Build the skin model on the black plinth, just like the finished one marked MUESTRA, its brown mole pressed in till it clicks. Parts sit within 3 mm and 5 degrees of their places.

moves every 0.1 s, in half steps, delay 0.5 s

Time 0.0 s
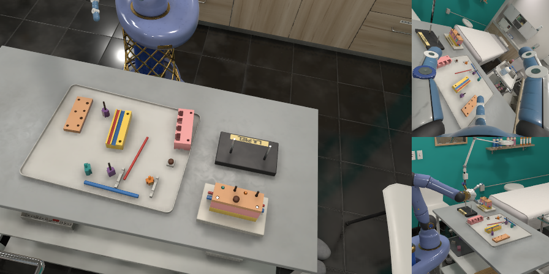C556 R447657465535524410409487461142t500418647i571541647m429541647e466611584

hold
B502503495
B508509483
B517517467
B525524452
B530530440
B533534433
B535535430
B535533432
B531530440
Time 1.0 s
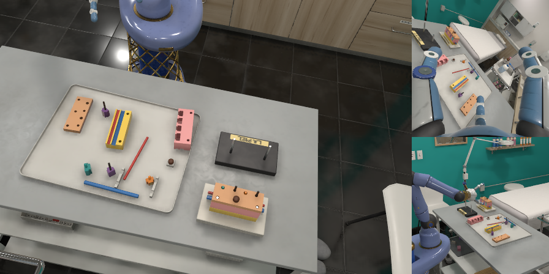C556 R446657462529524407406487467142t500418647i571541647m429541647e471611581

B524525452
B516517466
B508509483
hold
hold
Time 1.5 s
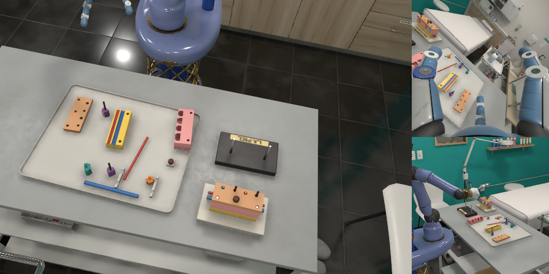C556 R439657454506524403401487491142t500418647i571541647m429541647e491611564

hold
hold
hold
hold
R503502497501498501500
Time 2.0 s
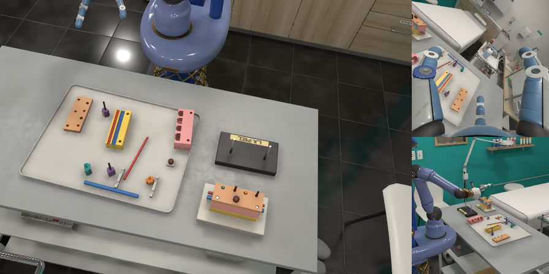C556 R436657452498524403401487499142t500418647i571541647m429541647e499611555

R512508495506494503500
R527520491512486508500
R544532486518478513500e502496485
R559546484525470518500e502494476
R570558487532462522500e500494473
R578572496540454526500e497494470
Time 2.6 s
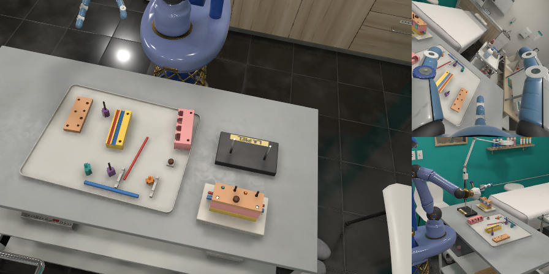C556 R437658451499525403401487498142t500418647i571541647m429541647e499610555

R580584507547448530500e496492466
R577592521551442534500e494492462
R565594538555436539500e490492457
R549594553558432542500e488494454
R529588563561430545500e485494451
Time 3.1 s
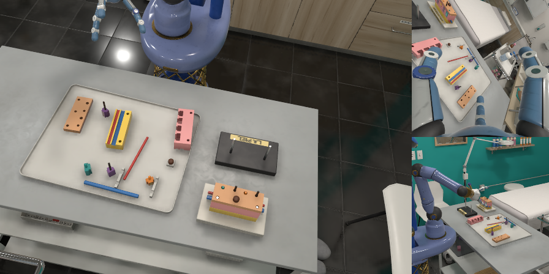C556 R451670448517546413408475469142t500418647i571541647m429541647e499610551

R503576565560428548500e481496450
R478562561558426550500e475496450
R456546549552426553500e472498452
R442528529545424554500e469498455
R433510502538422552500e468502456
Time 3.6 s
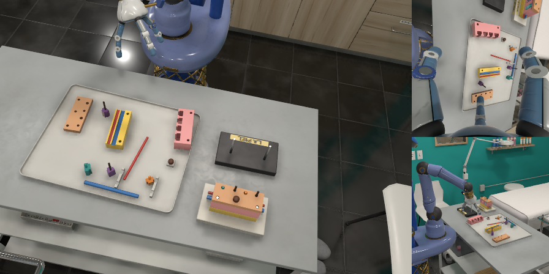C556 R469696458530587461450479416142t500418647i571541647m429541647e497608541

R432496473529422552500
R437486449519424550500
R449478424511426547500e463504469
R463474407504428543500e457504471
R477474396496432537500e457506477
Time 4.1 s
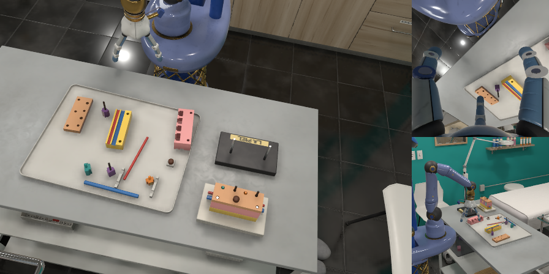C556 R459709472491598515517517403142t500418647i571541647m429541647e491607529

R493476395492434529500e460508480
R507480398489438524500e461508484
R515484407489446518500e462510486
R520486419488452514500e468510489
R522486433488460508500e472508493
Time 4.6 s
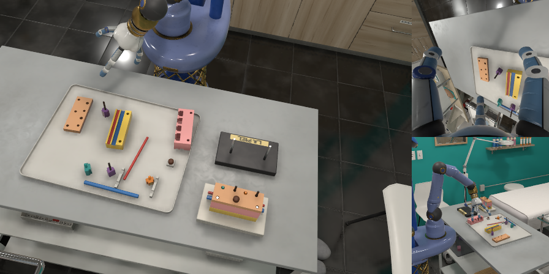C556 R443704454444582506560545434142t500418647i571541647m429541647e481608520

R520488448490468507500e477504496
R516490464491478505500e485504498
R511494479494486503500
hold
hold
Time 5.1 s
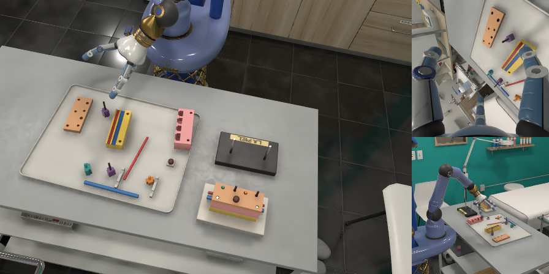C556 R445699429436570469577554465142t500418647i571541647m429541647e470611515

R503496494t500502500i498499500m502499500
R506492486501500499500t500508500i493496500m507496500
R511500479505500493500t500512500i490494500m510494500
R511516476508500488500t500511500i490494500m510494500
R506532480515500481500t500509500i491495500m509495500
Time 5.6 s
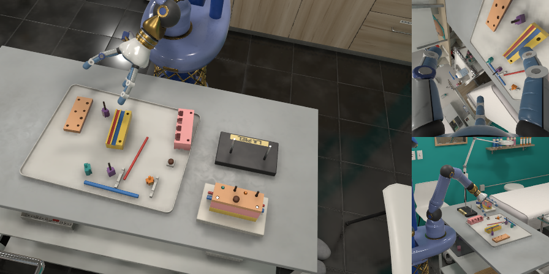C556 R448697422439567457579555473142t500418647i571541647m429541647e466612515

R505544487521498472500t500506500i491495500m509495500
R503550492524498467500t500505500i490495500m509495500e433540469
R499552493525498466500t500505500i491495500m509495500e428548469
R497554494524498464500t500506500i497498500m503498500e429554468
R499554496524498464500t500508500i497498500m504498500
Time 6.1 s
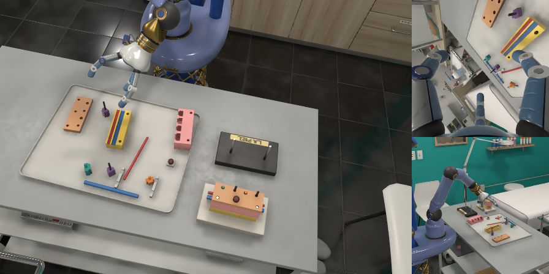C556 R450698418444572460583551476122t500431647i560535647m440534647e462614511

R499554496525498463500t500501500i499499500m501499500
R496556496527498464500t500503500i489494499m510494499
R497556497522498468500t500499500i499499500m501499500
R499554499518500472500t500504500
R499548499513500482500i504502500m497502500
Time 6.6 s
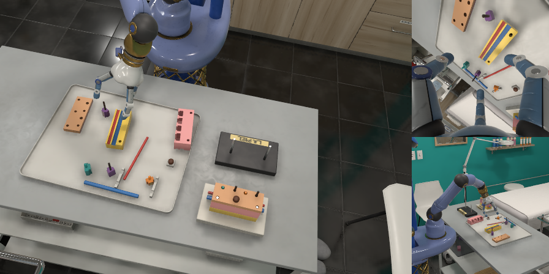C556 R451713416470593477595528486100t500440647i549529647m451528647e445625502

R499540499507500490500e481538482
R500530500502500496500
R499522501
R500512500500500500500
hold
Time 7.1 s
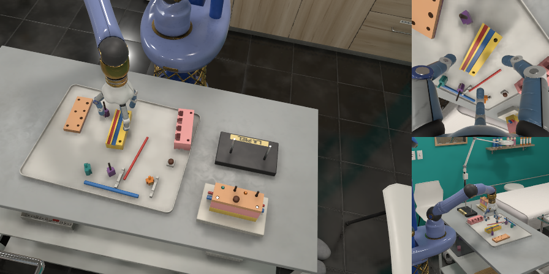C556 R452728416498600497599501489092t500444647i546526647m454526647e432641494

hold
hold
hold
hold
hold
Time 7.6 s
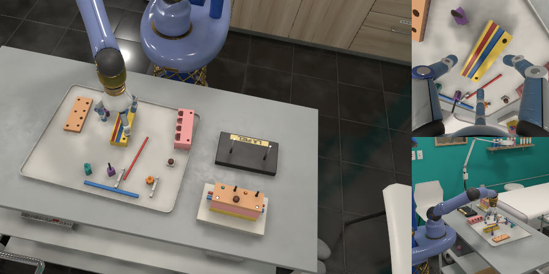C556 R452734416501600499599499490092t500445647i547527647m453527647e429647491

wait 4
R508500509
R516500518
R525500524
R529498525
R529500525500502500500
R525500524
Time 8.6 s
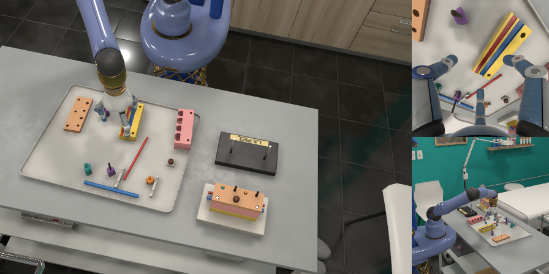C556 R452734416501600499599499490092t500445647i547527647m453527647e429647491

R519498518
R512498513
R507500507
hold
hold
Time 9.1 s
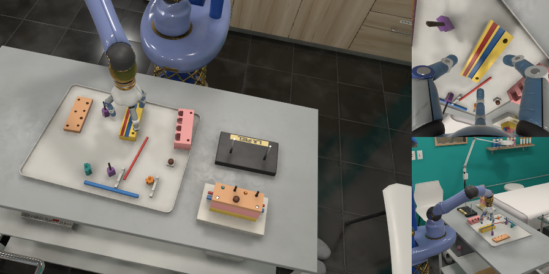C556 R458734422501600499599499489092t500445647i547527647m453527647e430643493

hold
R500510500i499500500m501499500
R500522500t500504500i494497500m506497500
R500532497500502500500t500502500i498499500m502499500
R500538500i498498500m502499500e491522487
R500538500t500506499i493496499m507496499
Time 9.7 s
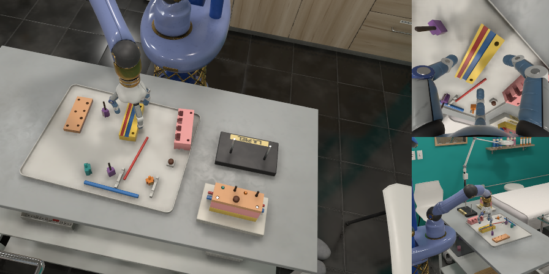C556 R461734424501600499599499489092t500445647i547527647m453527647e431642494

R500536500t500501500i501500500m499500500
R501528501i501501500
R501518501t500498500
R500508500
hold
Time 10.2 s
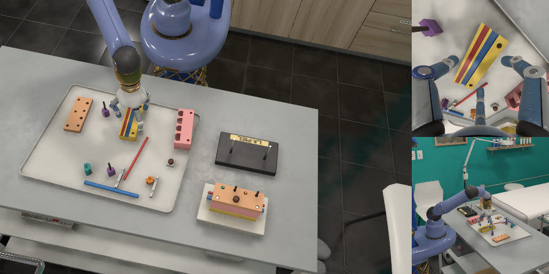C556 R461740424501600499599499488086t500448647i544525647m457525647e430645492

hold
Rt500503500i498498500m503499500
Rt500508500i493496500m507496500
Rt500512500i490494500m511494500
Rt500512500i489494500m510494500
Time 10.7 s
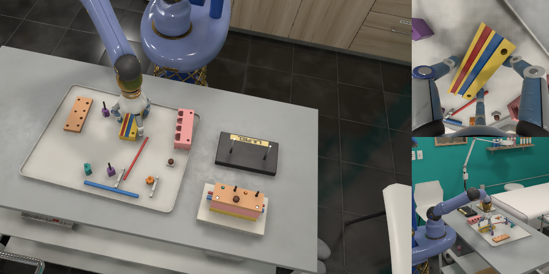C556 R461747424501600499599499488085t500449647i544525646m456525647e429648490

Rt500498500i490494500
Ri490493500m498500500
Ri490492500
Rt500506499i500498499m503497499
Rt500510499i496496498m510494498
Rt500514498i493494496m514492497
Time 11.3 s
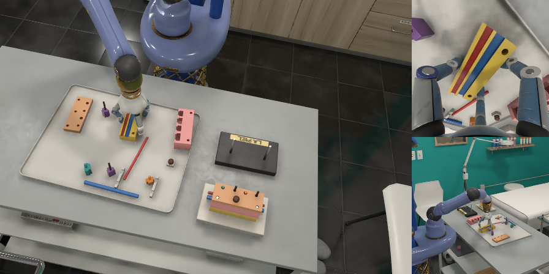C556 R461747424501600499599499488070t500455647i536522647m464522647e429648490

Ri491492496m511493497
Rm506493498
Rm503493499
Ri495492498
hold
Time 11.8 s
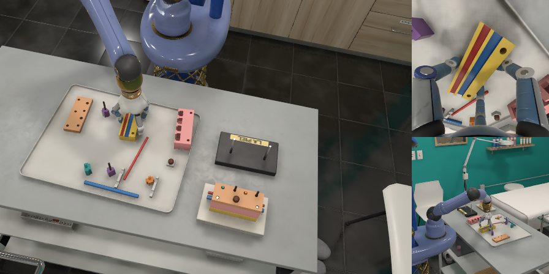C556 R461747424501600499599499488065t500453647i530519647m466520646e429648490

R500496500
R500480500
R500460500501502499500
R504438499501504499500i496491498m503493498
R516422496500510500500
R539412486500520500500e532462505
R562410478501532501500i497491498m502493499e544464489
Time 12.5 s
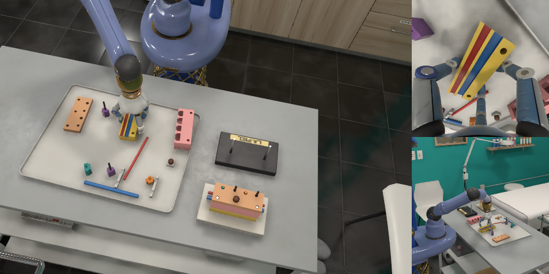C556 R461747424501600499599499488060t500454647i527519645m471519646e429648490

R587422471503548500500
R607438466501562499500
R617458462501568499500m501493499
R620472459501570499500e583494445
R623482459500570500500e584506441
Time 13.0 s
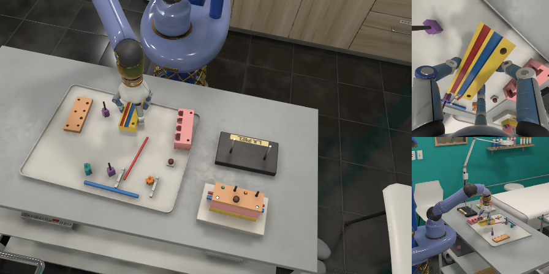C556 R465730423501600499598498480060t500454647i527519645m471519646e433640493

R625490458500570500500e587512441
R626496460500570500500e591518443
R625500458500570500500i497491499m500493499
R623500459500568500500
R625500458499566499500
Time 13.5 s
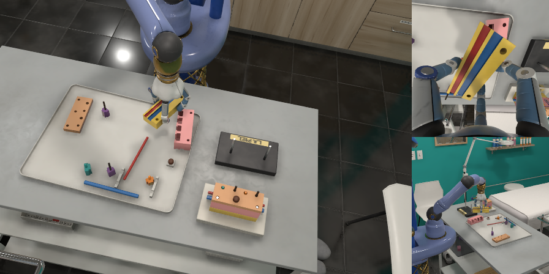C556 R492715413501600500573499432060t500454647i527519645m471519646e453633482

R619502461499556499500
R612502462497542500500
R596504465497526500500
R577506472497516500500
R549516482
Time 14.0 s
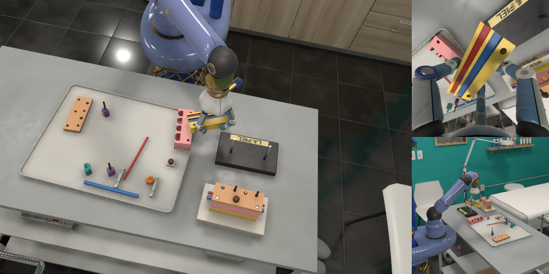C556 R525714402501600501518500402060t500454647i527519646m470519646e478639467

R524522491i498491498m500492499
R507516496
R500504497500500500500
hold
hold
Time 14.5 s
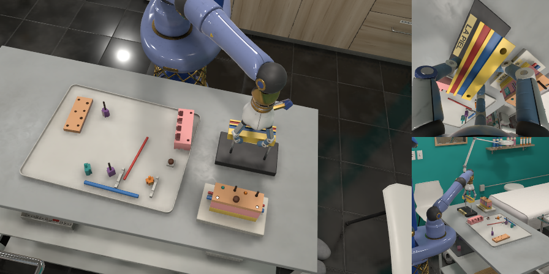C556 R553715392501600500483500401060t500454647i527519646m470519646e505654459

hold
hold
hold
hold
hold
